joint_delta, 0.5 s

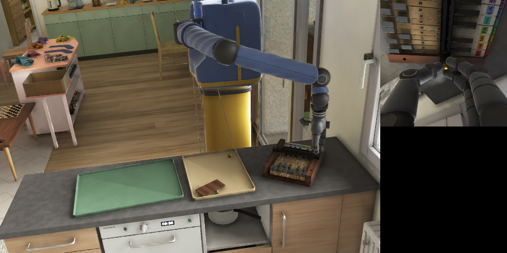R joints 94 -15 -110 69 -71 12 25, 726 345 111, -1 2 -100, -87 50 2, 2, tips 0 -13 177, 15 14 179, -15 9 177. Torso joints 860. Base. Camera 2379 -223 1131, -89 -1 -45, 3 100 -8

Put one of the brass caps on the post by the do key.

R492499496497504494499498t500507497i500491496m500499500 B500500500
